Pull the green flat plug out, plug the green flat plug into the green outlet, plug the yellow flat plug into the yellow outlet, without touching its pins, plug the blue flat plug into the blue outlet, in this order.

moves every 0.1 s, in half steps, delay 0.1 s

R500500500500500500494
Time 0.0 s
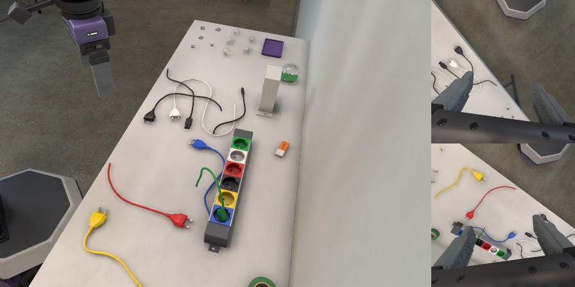C547 R453596379500600500448500586094e373533403 L427593477500600500448500586094e352558508

R511504491502500497500e510502503
R530510475506500492490e529508508
R554520455509500484500e552514510
R574530438514500478490e571522507
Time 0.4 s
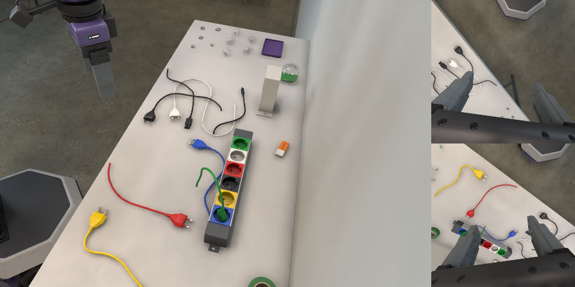C547 R456597376503600502448500586078e376534404 L427593477500600500448500586094e352558508

R592538423515500472500e587528499
R601544415518500468489e592528475 L500500500
R606548411517500466500e587526447
R607554409517500466491e579526421
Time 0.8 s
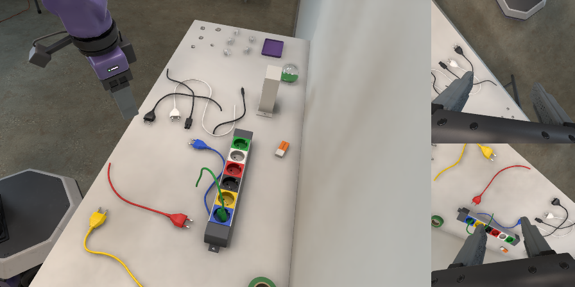C547 R471604365517598512448499585057e390538401 L427593477500600500448500586094e352558508

R604560410518502464500e571528405
R603566412520502465494e566536395
R598574415520502465500e560542393
R593582422520502465500
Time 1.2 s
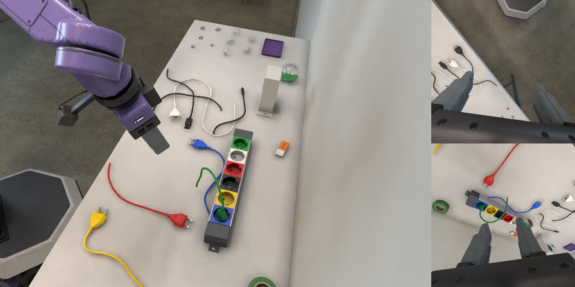C547 R487613351534592522448499585042e401543386 L427593477500600500448500586094e352558508

R585592433517502466500
R577598447516502467500
R569602466515500472500
R563600484512500477497
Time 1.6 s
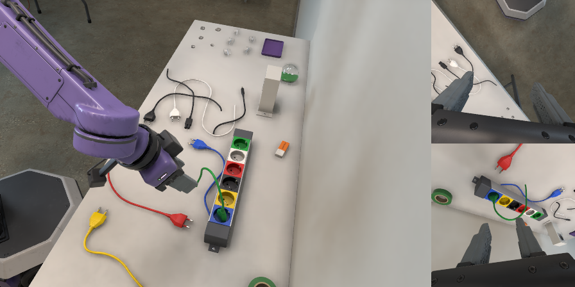C547 R499628342548582530448499585042e408552370 L427593477500600500448500586094e352558508

R556590501509500484497e541560460
R548576512504502491500e537552482
R536552516
R521530512
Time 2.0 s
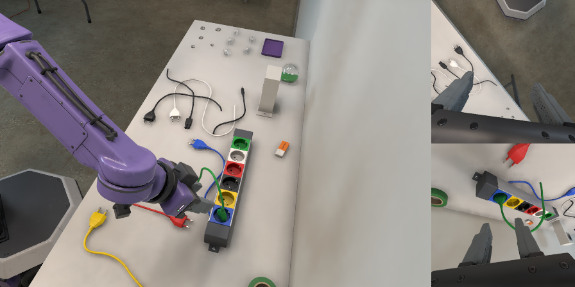C547 R507641342553578533448500585039e414561365 L427593477500600500448500586094e352558508

hold
hold
hold
hold
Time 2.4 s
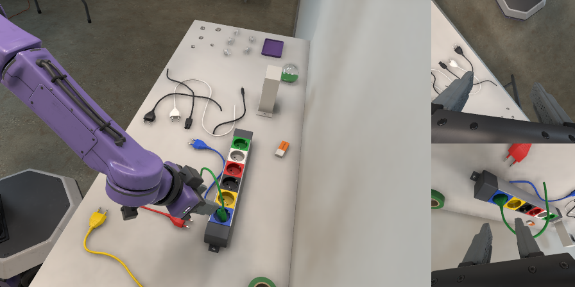C547 R508643343554578532449500586039e415562365 L427593477500600500448500586094e352558508

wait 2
R509510504500500500497
R516522509500500500493
R527540514
R533550519500500500495
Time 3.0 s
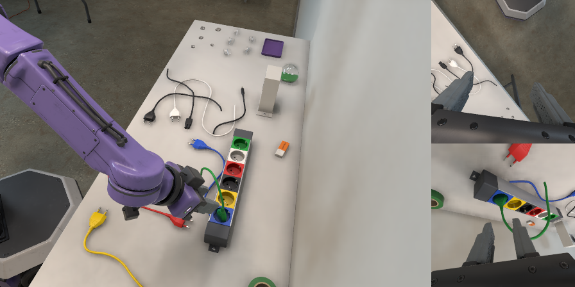C547 R510644344554578533448500586032e416564365 L427593477500600500448500586094e352558508

R538556520
R538556522500498500496
R535550520
R530544519
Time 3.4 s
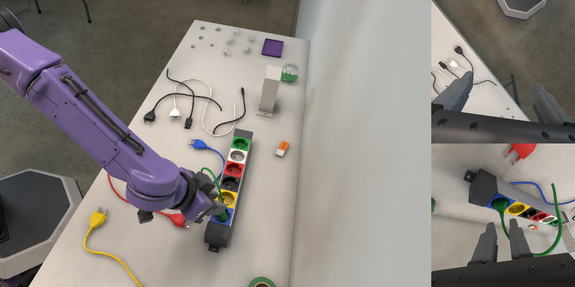C547 R515653347553578533448500585023e421572365 L427593477500600500448500586094e352558508

R522534514
R515524511
R510512507
hold
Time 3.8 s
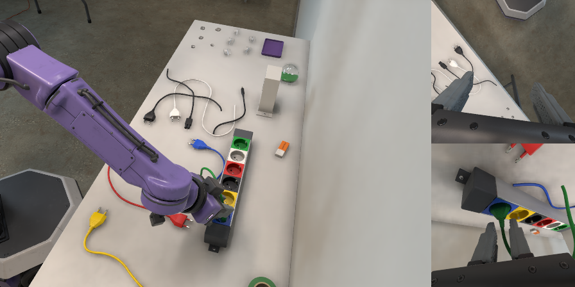C547 R519658349553578533448500585023e423577365 L427593477500600500448500586094e352558508

hold
R500500500500502500477
hold
R499500502500500500500
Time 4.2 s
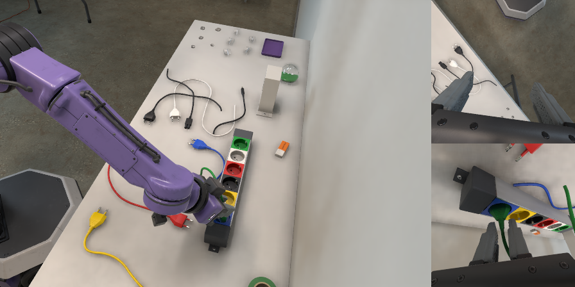C547 R519659349553578533448500585008e423577365 L427593477500600500448500586094e352558508

hold
hold
hold
hold
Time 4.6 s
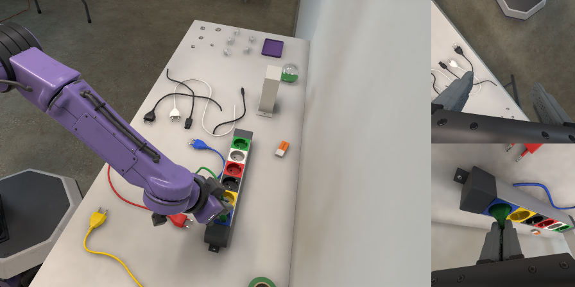C547 R519659349554578533448500585008e423577365 L427593477500600500448500586094e352558508

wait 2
R499494502
R499488502
R499478502
R499466502
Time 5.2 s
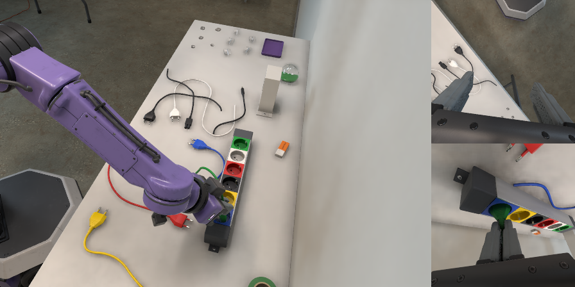C547 R519658349553578533448500585008e423576365 L428593477500600500448500586094e352558508

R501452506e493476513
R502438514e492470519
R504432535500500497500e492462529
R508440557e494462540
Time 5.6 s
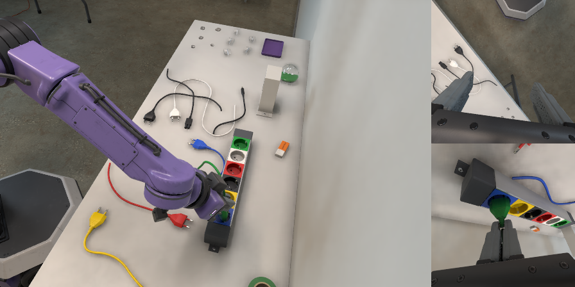C547 R520651350554578533448500585008e422572368 L427593477500600500448500586094e352558508

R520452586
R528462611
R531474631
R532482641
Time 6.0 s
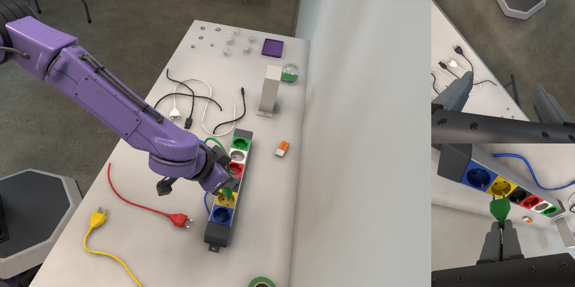C547 R523644363554578533448500585008e422567377 L427593477500600500448500586094e352558508

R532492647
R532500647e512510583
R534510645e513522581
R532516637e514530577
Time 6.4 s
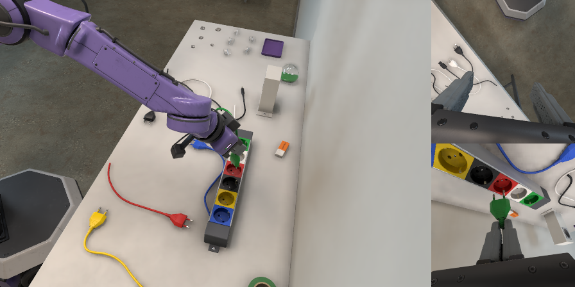C547 R528643385554578532448500585008e424568389 L427593477500600500448500586094e352558508

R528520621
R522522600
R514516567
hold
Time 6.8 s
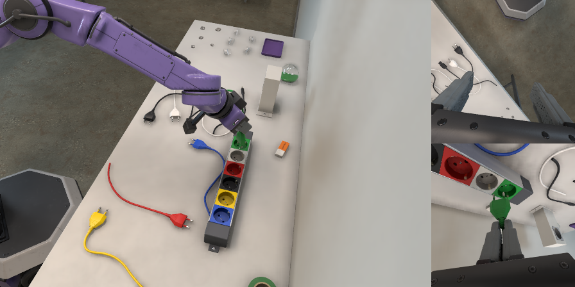C547 R533646404554578532448500585008e426573398 L427593477500600500448500586094e352558508

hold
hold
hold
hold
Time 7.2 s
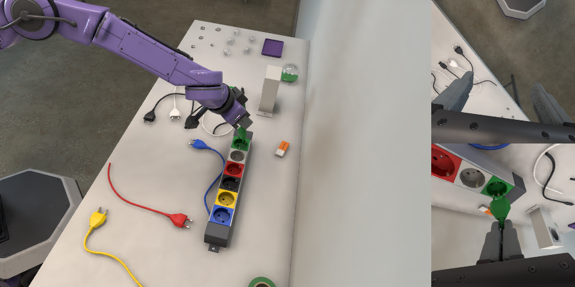C547 R533647407554578533448500585008e426574399 L427593477500600500448500586094e352558508

R500508500500502500500
R501516498
R501526498499504502500
R501532498
R501534498
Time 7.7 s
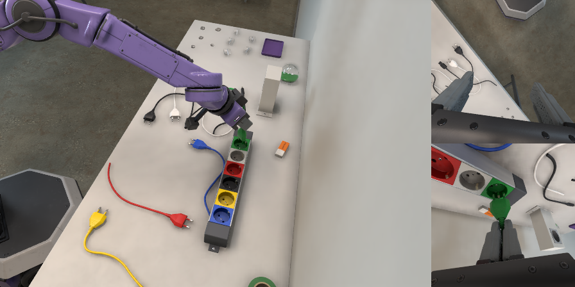C547 R533649406554578532449500586008e426575399 L427593477500600500448500586094e352558508

R500534500498502499500
R498532499
R498530499
R500530500
